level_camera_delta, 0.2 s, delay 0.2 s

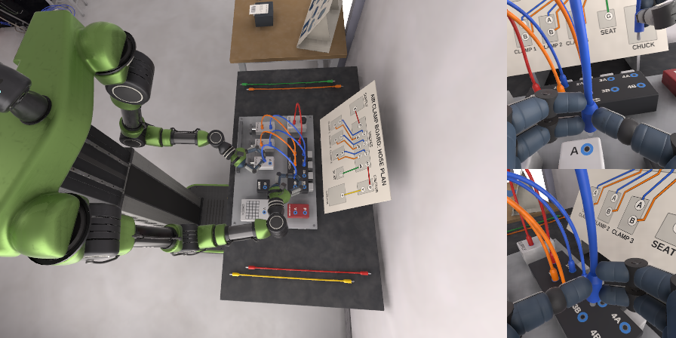R 59 1012 327, 60 27 76, 79 -5 -61, 4, tips 0 -8 127, 12 12 131, -12 13 132. L -68 1058 416, 98 20 -8, -12 23 -96, 4, tips 0 9 127, 12 -12 131, -12 -12 132. Base. Camera 2014, -11 94 33, 99 11 0

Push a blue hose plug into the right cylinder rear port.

R547564538495515492496t500510493i500489494m500488493 L520526515487484506496t500493496i500508496m500510494 B500500500
